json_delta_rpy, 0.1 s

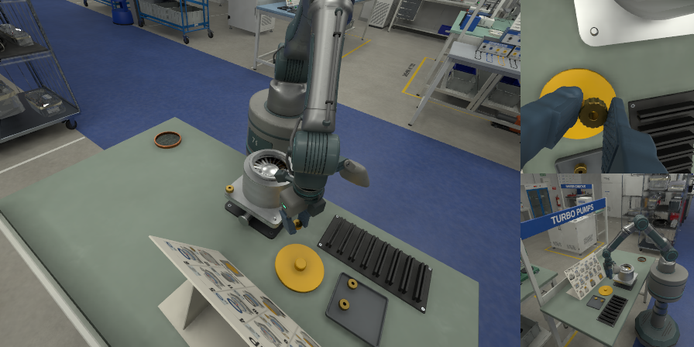R 385 406 142, -16 1 -99, -97 19 16, 25. Base. Camera 740 572 647, -53 -49 -69, -74 66 10

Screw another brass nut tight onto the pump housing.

{"arm": {"position": {"x": 0.2, "y": -17.4, "z": 0.3}, "rotation": {"roll": 0.5, "pitch": -0.4, "yaw": 0.3}, "grip": 0.00}}
